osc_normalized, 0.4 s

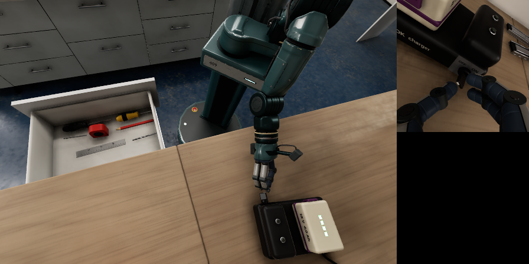R 489 287 260, 70 48 -53, 71 -50 49, 9, tips 0 -13 120, 10 10 122, -10 11 121. Camera 665 115 758, -41 -13 -90, -46 88 9

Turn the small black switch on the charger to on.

[0.066, 0.030, -0.086, -0.002, -0.003, 0.002, 0.66, 0.000, -0.094, 0.048, 0.000, 0.087, 0.031, 0.000, 0.089, 0.031]
